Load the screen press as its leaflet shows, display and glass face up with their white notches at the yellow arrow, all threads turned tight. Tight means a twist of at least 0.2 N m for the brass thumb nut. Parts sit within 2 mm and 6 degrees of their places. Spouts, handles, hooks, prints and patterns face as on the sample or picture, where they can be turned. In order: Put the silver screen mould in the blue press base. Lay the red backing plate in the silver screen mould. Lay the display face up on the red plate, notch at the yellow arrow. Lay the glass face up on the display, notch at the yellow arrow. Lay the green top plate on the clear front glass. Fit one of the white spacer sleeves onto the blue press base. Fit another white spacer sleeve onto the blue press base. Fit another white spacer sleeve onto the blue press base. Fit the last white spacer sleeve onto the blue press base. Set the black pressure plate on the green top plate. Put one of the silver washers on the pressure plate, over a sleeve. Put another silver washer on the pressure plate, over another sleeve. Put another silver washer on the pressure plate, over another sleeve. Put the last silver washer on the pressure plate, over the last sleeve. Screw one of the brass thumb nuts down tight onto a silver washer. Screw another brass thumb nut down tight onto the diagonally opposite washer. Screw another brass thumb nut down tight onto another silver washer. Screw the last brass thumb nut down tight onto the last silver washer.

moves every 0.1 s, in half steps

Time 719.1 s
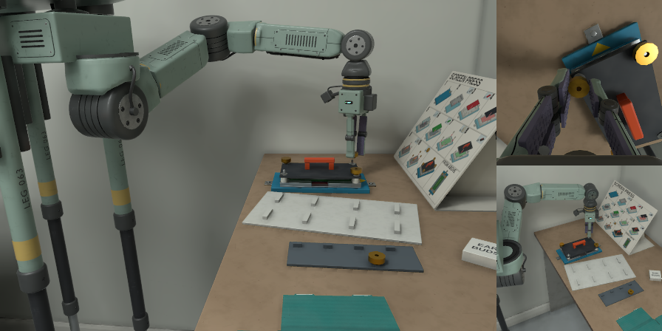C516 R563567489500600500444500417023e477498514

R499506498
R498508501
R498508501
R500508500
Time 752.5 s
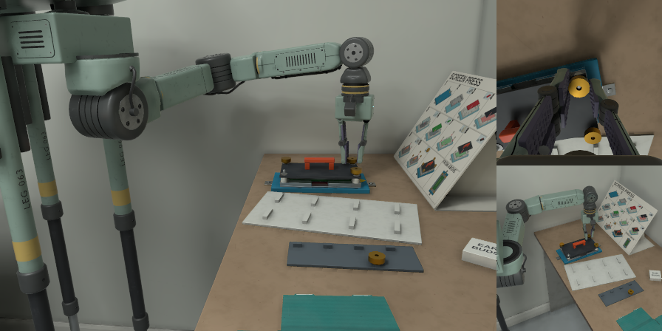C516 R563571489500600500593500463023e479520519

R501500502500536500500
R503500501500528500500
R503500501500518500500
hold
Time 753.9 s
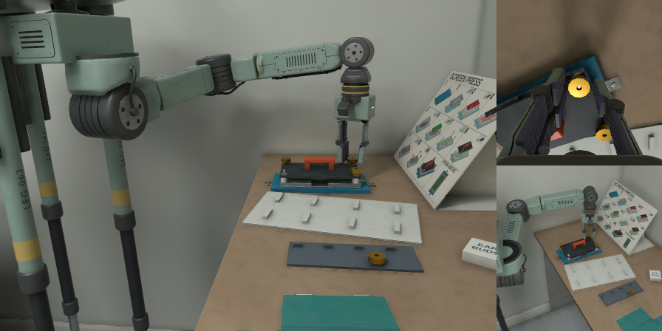C516 R563571489499600500584500445033e479520519

hold
R502490499
R502478496
R498470479502488499500
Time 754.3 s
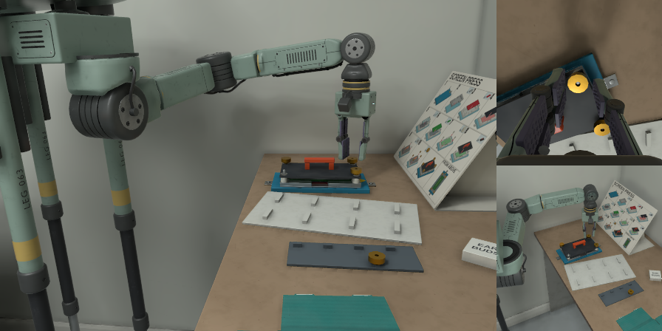C516 R563568488499600500584500445033e479519519

R493468458502470499500
R491470431500450500500
R488478409500434500500
R485490396500426500500
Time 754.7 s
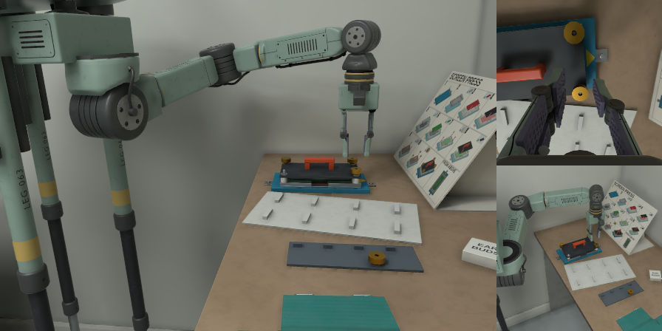C516 R561562474500600500597500477033e482514516

R482496389500420500500
R483502386498418501500
R484506388497418499500
R484508388499418498500
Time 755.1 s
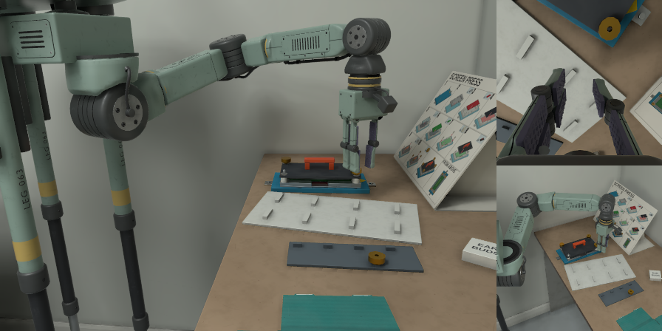C516 R557563446500600500590500544033e490509509

R484510385500418500500
R484512388498420501500
R483516386498420501500
R483516386499422498500
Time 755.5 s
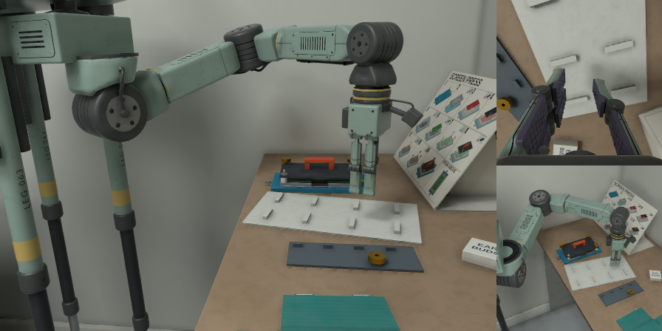C516 R553566422500600500549500587033e500505497

R483518386499422498500
R485518389500424500500
R485520394498430501500
R486520405497440499500
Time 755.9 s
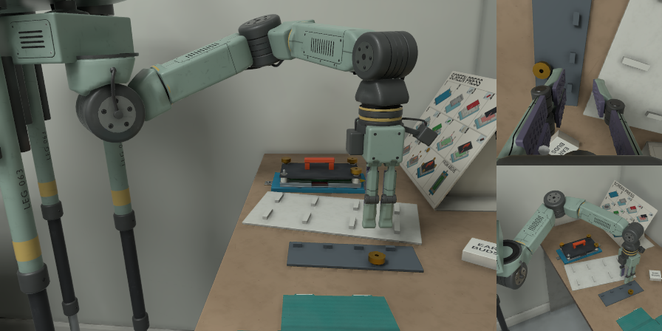C516 R550570398500600500498500600033e509501480

R489518423499452498500
R492514445500470500500
R495512467500486500500
R499506484
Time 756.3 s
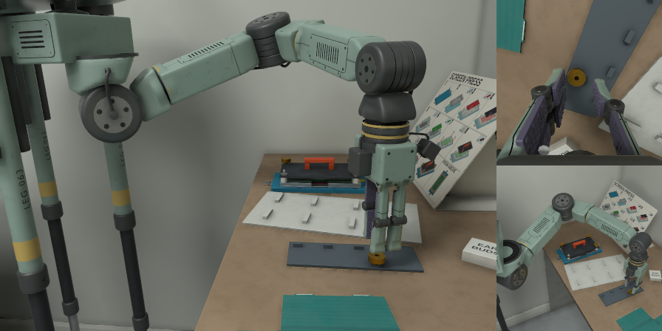C516 R548573387500600501478499598033e514501470

R499502496
hold
hold
R500508500498500501500
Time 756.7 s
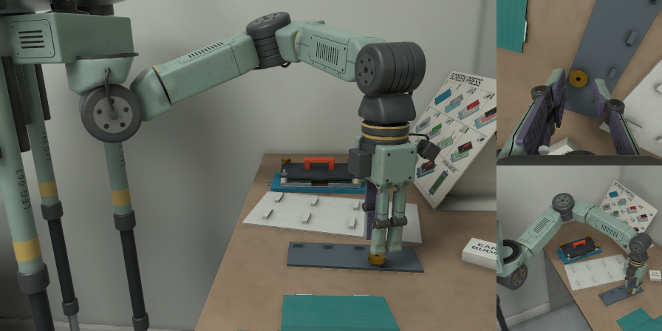C516 R548573387500600500478500598033e514501470

R500516500
R500524500
R499526498
R499520498
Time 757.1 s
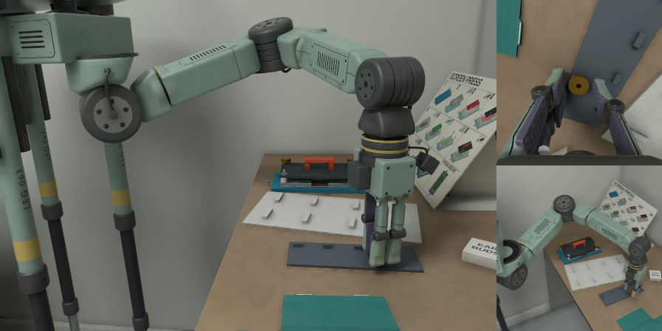C516 R548578387499600500478500598033e515503470

R500512500
R501508502
R501504502500500500485
hold
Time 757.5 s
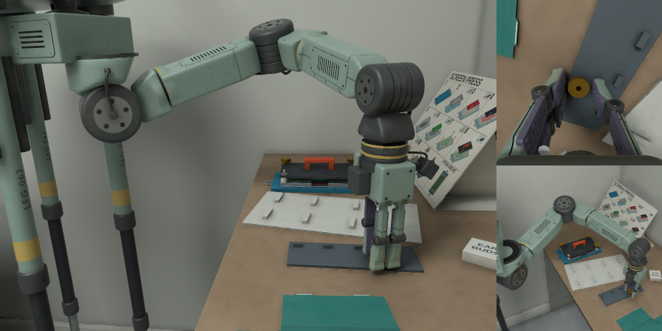C516 R548580387499600500478500598031e515504470

R500500500
hold
hold
hold
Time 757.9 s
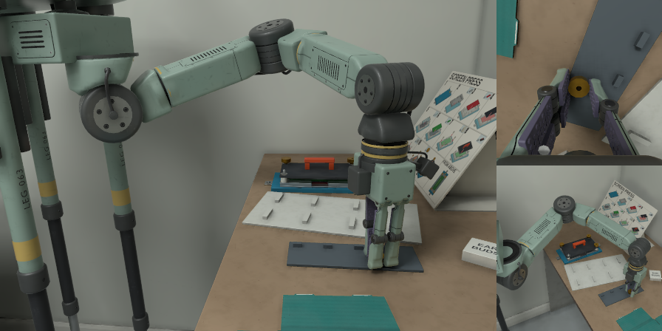C516 R548580387499600500478500598023e515504470

R500498500500500500492
R498492504500496500500
R495484513500490500500
R490476531500476500500
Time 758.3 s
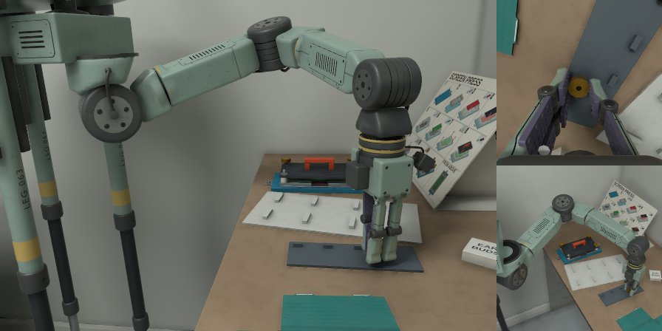C516 R547577389500600500472500596023e514503471

R483474550500460500500e477496552
R476474572500444500500e469506572
R472476587501432502500e459508586
R467476597501424502500e449504588
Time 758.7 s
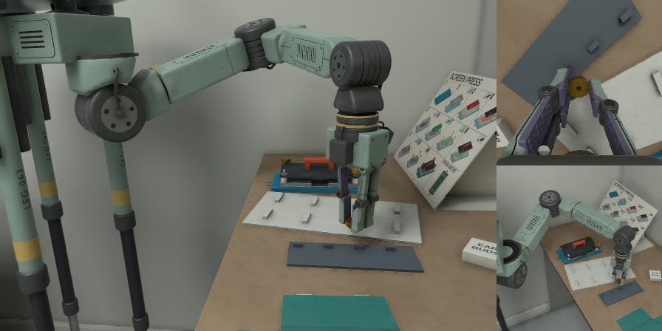C516 R542572405500600499433501575023e507502486

R466480603501420502500e435488586
R462482608499418503500e427500588
R463484605499420503500e424508584
R465488609501420502500e414494573
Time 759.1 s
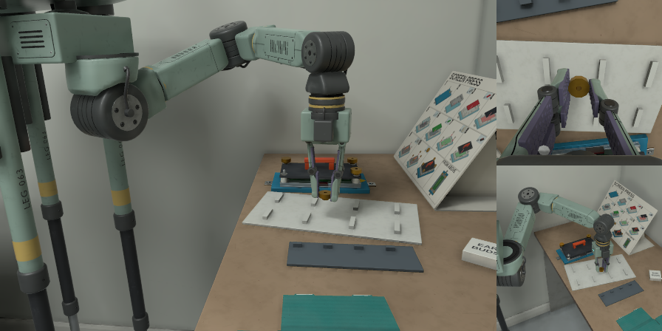C516 R534568429500600499402500522023e491502505

R464490610501420502500e403478564
R464490607501422502500e400478556
R464492607501426502500e397482548
R466494606501434502500e397486541
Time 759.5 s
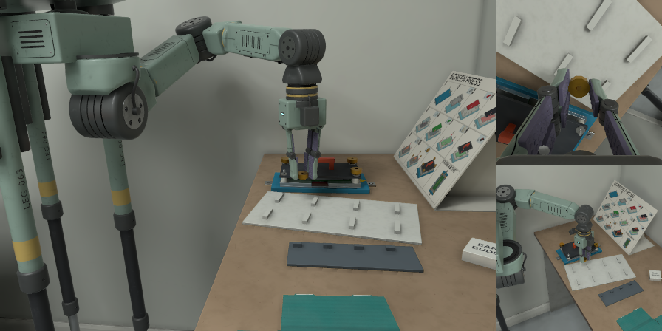C516 R526566453500600499406500465023e468498519

R468496602501444502500
R472500587501460502500
R476504575501470502500
R483506550501478502500
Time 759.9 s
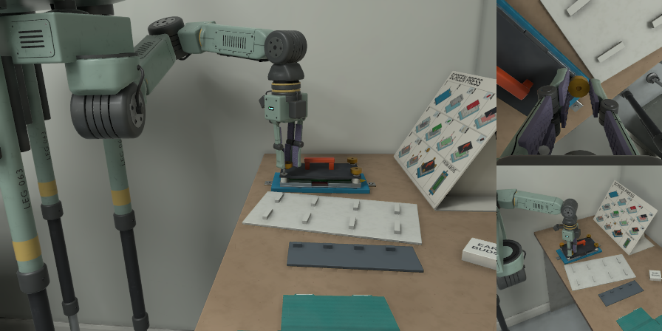C516 R520566471500600499421499439023e449497525

R490508531501480502500
R496506512
hold
R500500500500500500500
hold
R500500500
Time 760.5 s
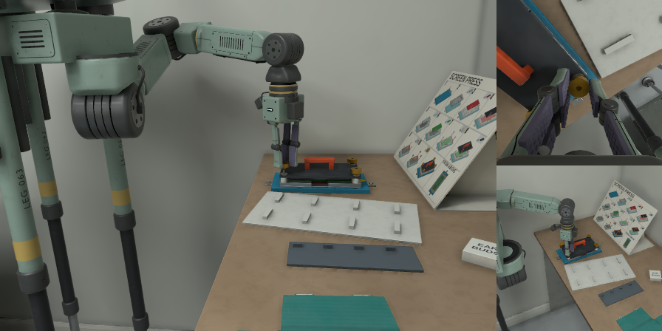C516 R519567473499600499425499434023e446497525

R500504500
R500508500
R500510500
R500510500
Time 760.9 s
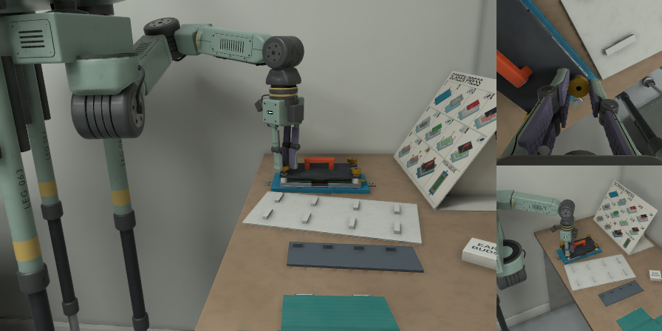C516 R519569473499600499425499434023e446498525

R500510500
R500510500
hold
R500500500
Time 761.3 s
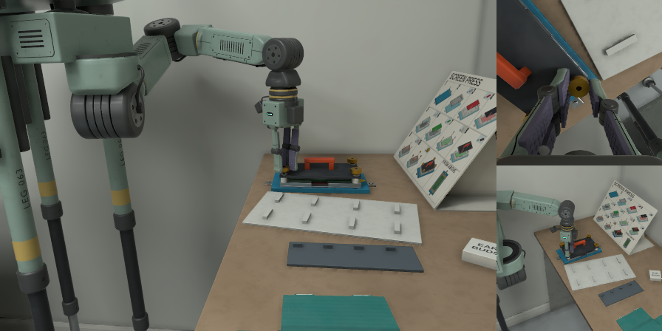C516 R519570473499600499425499434023e446498525

hold
hold
hold
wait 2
R500500500500524500500
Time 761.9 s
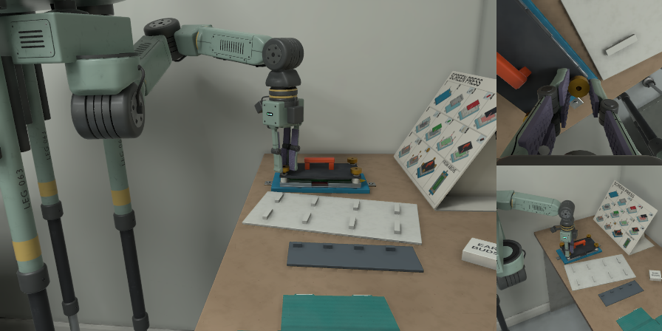C516 R519570473499600499424499436023e446498525

R500502500500554500500
R500502500499582498500
R500502500499600498500
R500502500500608500500
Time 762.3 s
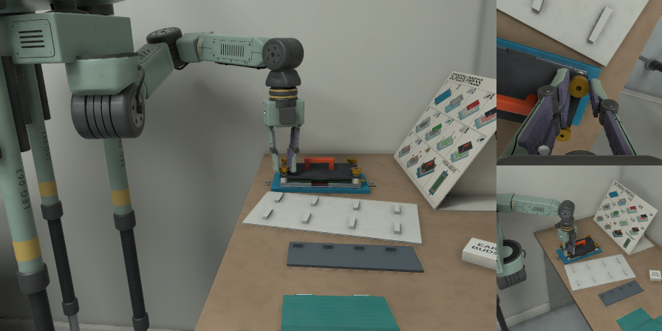C516 R519570473499600499401499485023e447504527

R500502500500610500500e508542512
R500502500499610498500
R500502500499610498500
R502502499499608498500
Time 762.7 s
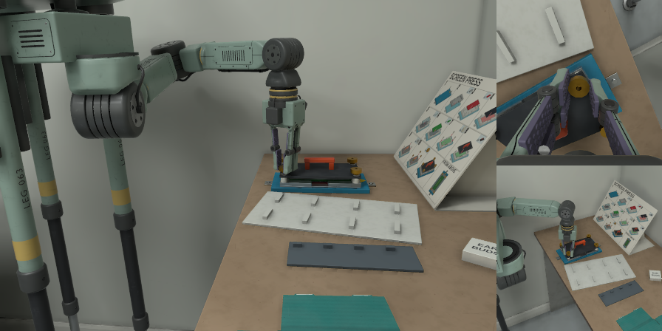C516 R519570473500600500429500570023e448512529

R502502499500612500500
R502502499499610498500
R502502499497610499500e508540504
R502502499500610500500
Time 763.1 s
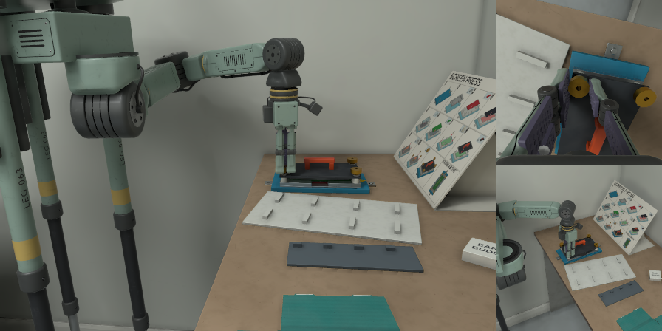C516 R519570473499600500494500600023e450519530

R502502499499610498500
R502502499497612499500e500506500
R502502499500612500500e496490501
R502502499499612498500
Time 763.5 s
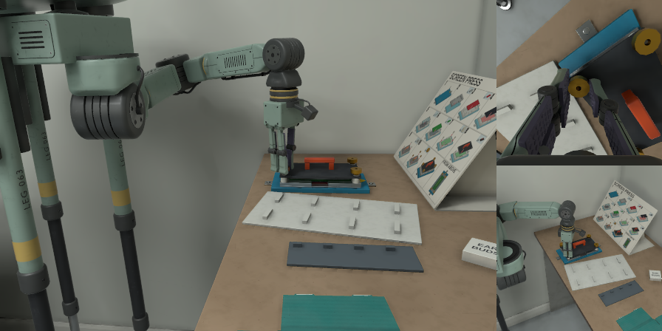C516 R519570473500600500570500572023e451520530

R502502499497610499500
R499502498500610500500e500494500
R499502498500610500500e497484499
R500502500500610500500
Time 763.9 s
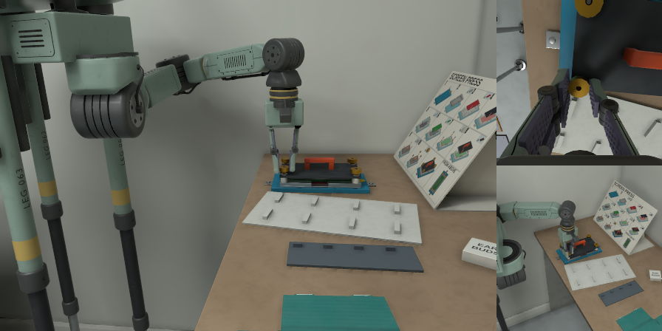C516 R519570473500600500599500486023e451521530

R500502500499612498500e500514500
R500502500497612499500e497494499
R500502500500608500500
R500502500499608498500
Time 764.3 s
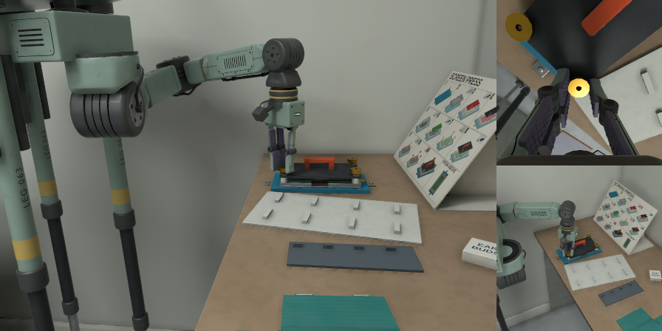C516 R519570473499600500565500424023e451521530

R500502500499612498500e497500499
R500502500500612500500e496488501
R500502500499606498500
R500502500499592498500
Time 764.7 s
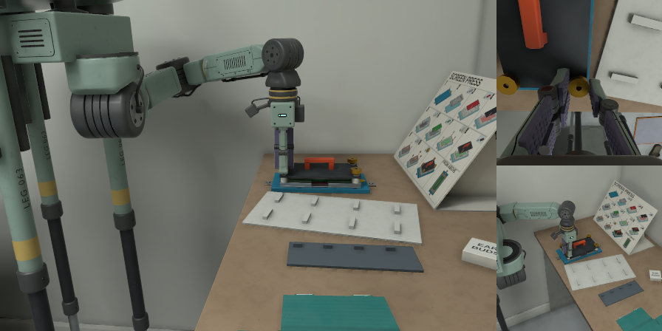C516 R519570473500600500479500402023e451522530

R500502500500568500510
R500502500500536500509
R500500500500512500500
hold
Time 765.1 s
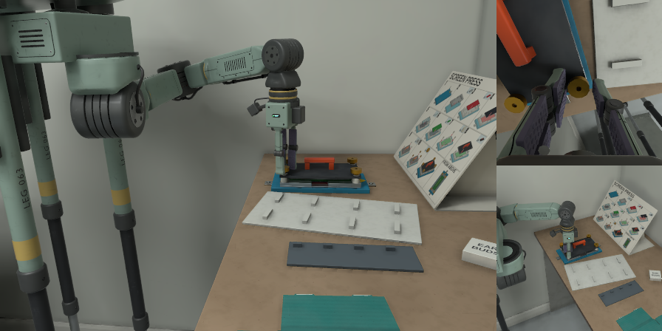C516 R519570473500600500457500410032e451525530

R500500500500496500500
R502500499500474500500
R502500499500448500500
R500500500500422500500
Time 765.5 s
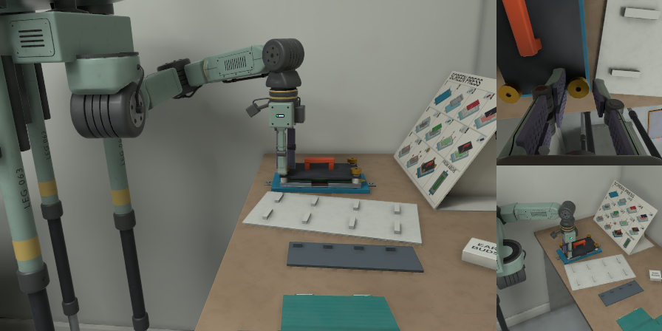C516 R519570473500600500483500401032e451523530

R500500500500400500500e492470498
R502500499500392500500
R502500499500390500500
R501500502500392500500
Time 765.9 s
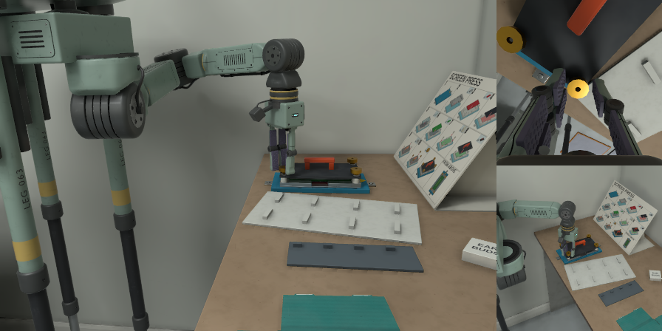C516 R520570473500600500559500420032e450517530

R501500502500392500500
R500500500500392500500
R500500500500390500500
R500500500500392500500
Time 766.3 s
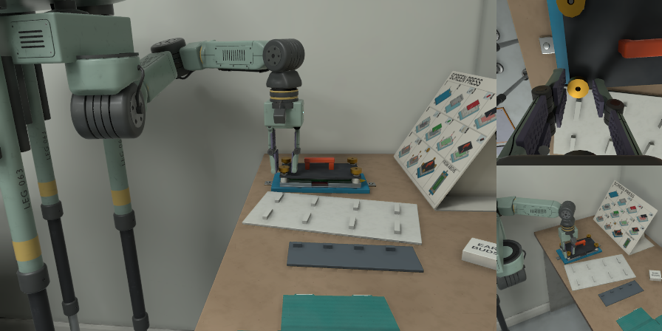C516 R520570473500600500599500488032e449510529

R501498502500392500500
R501500502500390500500
R498500501500392500500
R498500501500392500500e493486497
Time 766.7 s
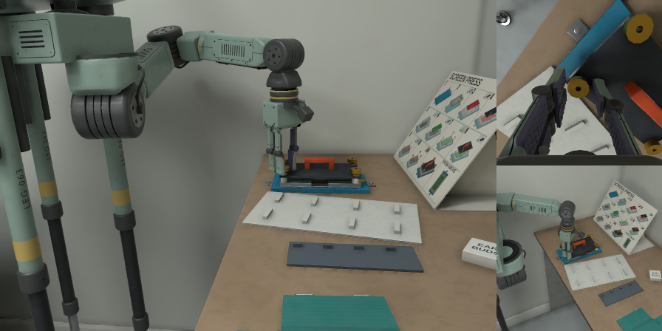C516 R520570473500600500576500565032e447503527

R500500500500390500500e497494499
R500500500500392500500e496490498
R498500501500392500500e500504500
R498500501500390500500
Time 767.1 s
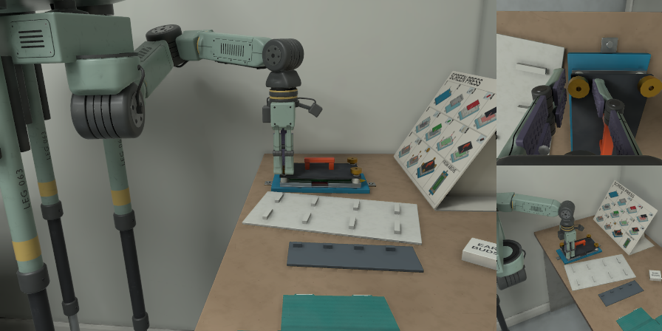C516 R519570473500600499504501600032e447502527

R500500500500392500500e503506501
R499500498501390502500e501504502
R499500498500390500500e501506502
R498500501500390500500e498502501
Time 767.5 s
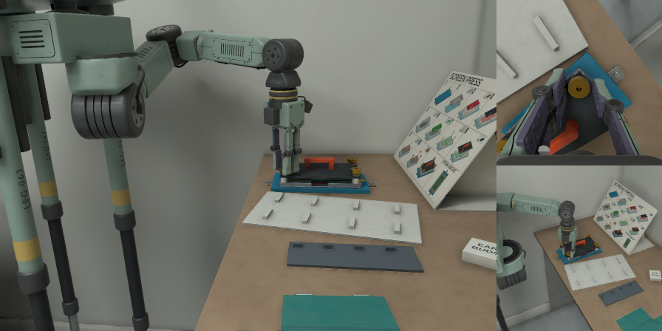C516 R519570473500600500429500570032e447502527

R500500500500390500500
R500500500501394502500e502498499
R499500498500390500500e500504500
R499500498500390500500
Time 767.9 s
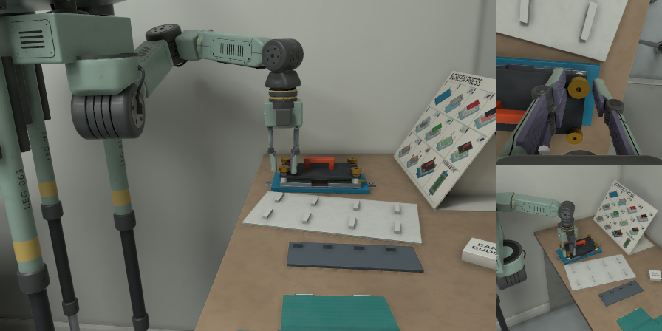C516 R519570473500600500400500495032e446502527

R500500500500392500500e498470489
R500500500500412500500e501504502
R500500500500436500500
R500500500500464500500
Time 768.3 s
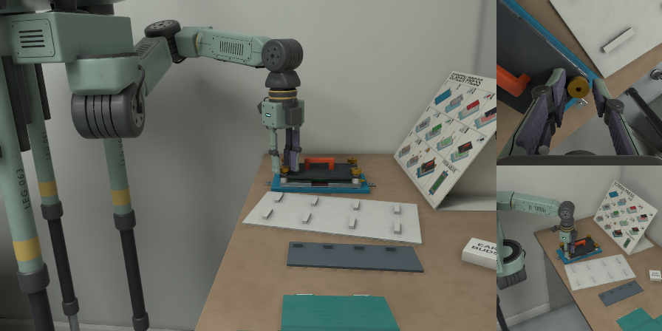C516 R519570473500600500420500441032e446499526

R500498500500488500500
hold
hold
R500500500500500500486
R500500500500506500500
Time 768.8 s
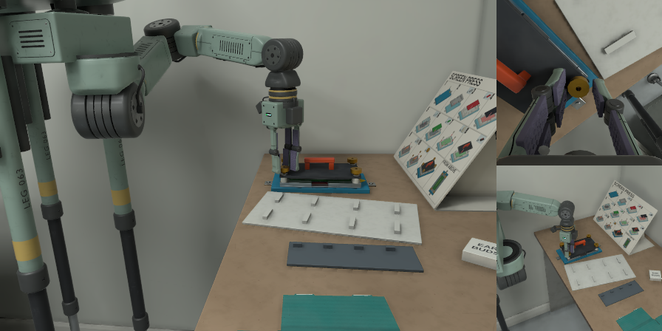C516 R519570473500600500421500439032e446498526

R500500500500526500500e503516505
R500500500500550500500
R500500500500580500500
R500500500500600500500
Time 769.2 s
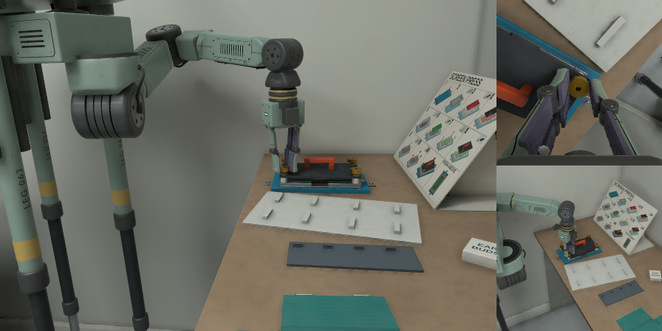C516 R519570473500600500404500472024e447503527

R500500500500608500491
R500500500498606501500e505540511
R500500500498578501500
R500500500500550500500
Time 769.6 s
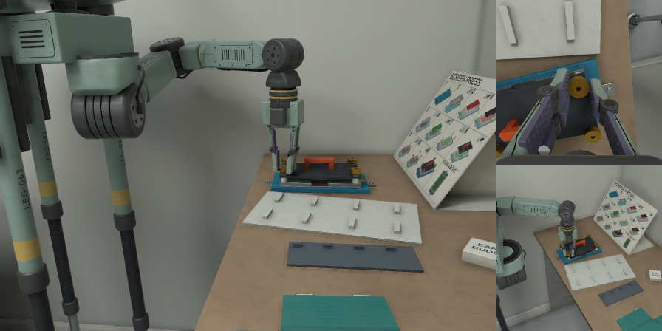C516 R519570473499600500410500543023e448510529

R500500500500538500500
R500500500500538500500
R500500500499536498500
R500500500499542498500
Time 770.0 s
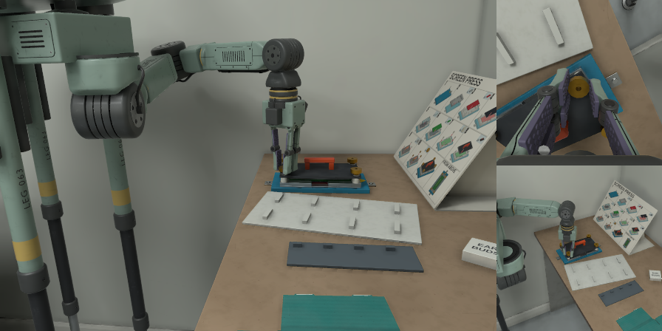C516 R519570473500600500425500566023e448512529

R500500500500568500500
R500500500500596500500
R500500500499606498500
R500500500499610498500e507536503
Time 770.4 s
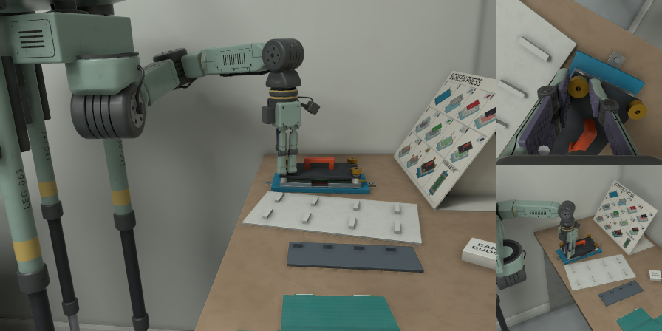C516 R519570473500600500471500596023e449517530

R500500500498610501500
R502500499498612501500
R502500499500610500500e501500502
R502500499499612498500e497490499
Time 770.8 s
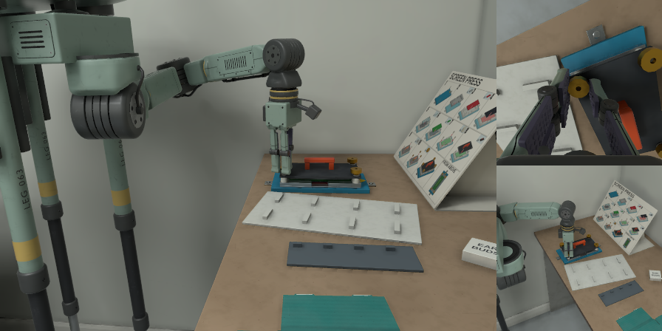C516 R519570473499600500550500586023e451522530

R500500500497610499500
R500500500498608501500e503512501
R500500500500612500500e497488499
R500500500500604500500
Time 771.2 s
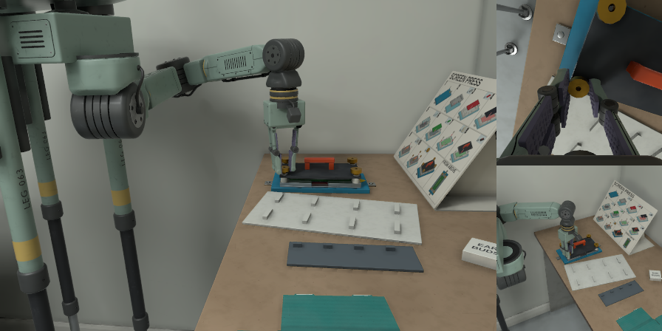C516 R520570473500600499599500511023e450521530

R500500500500582500500
R500500500500554500500
R500500500500538500500
R500500500500536500500
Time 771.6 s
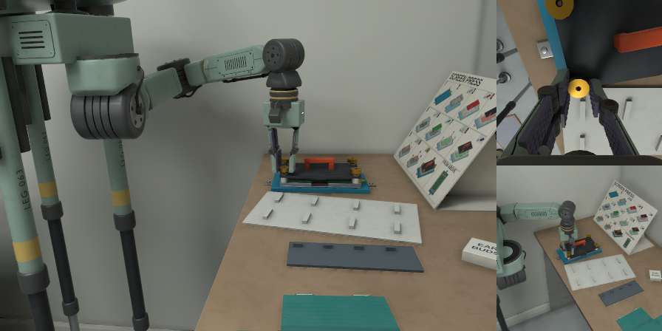C516 R519570473499600500593500464023e451523530

R500500500500536500500
R500500500500542500500e496484501
R500500500499568498500e492474498
R500500500499594498500
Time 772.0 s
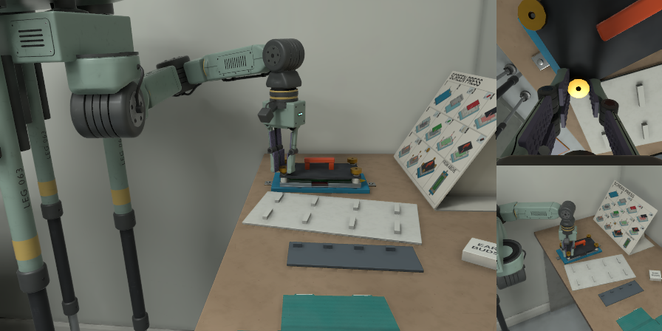C516 R519570473500600500574500432023e451521530

R500500500500608500500
R500500500500610500500e498496501
R500500500499612498500e494486499
R500500500499606498500
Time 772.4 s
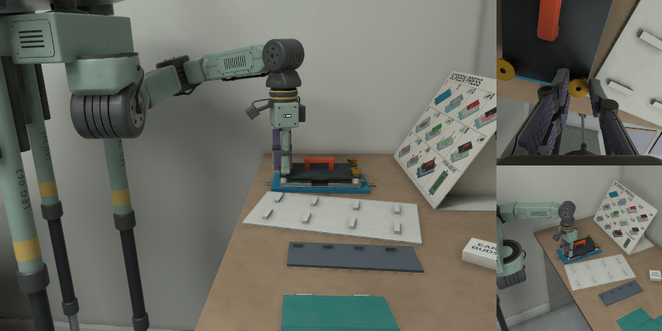C516 R519570473500600500501500400023e451521530

R500500500500590500500
R500500500498566501510
R500500500498538501509
hold
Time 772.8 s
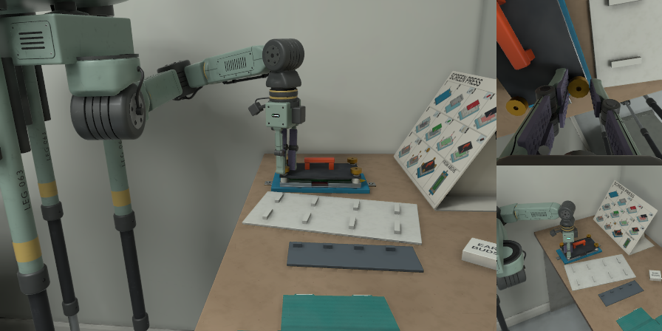C516 R519570473499600499452499413029e451524530

hold
R500500500500494500500
R500500500500474500500
R500500500500448500500
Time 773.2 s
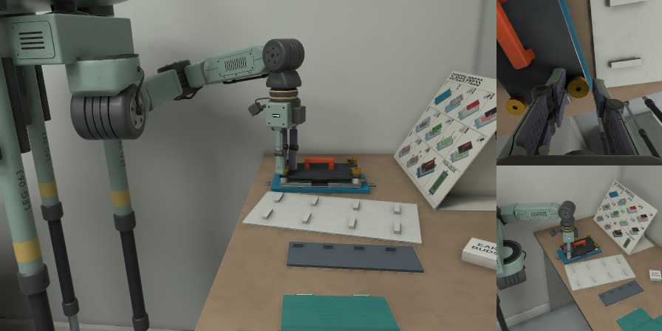C516 R519570473499600499458499409032e451524530

R500500500500420500500
R500500500500400500500
R502500499500394500500
R502500499500392500500
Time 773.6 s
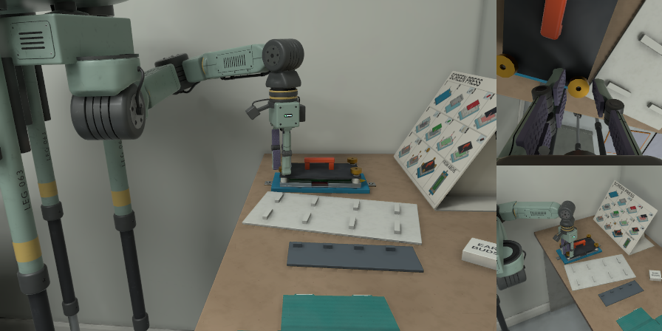C516 R519570473500600499526499404032e450519530

R501500502501390502500
R501500502501390502500
R501500502500388500500
R500500500500390500500
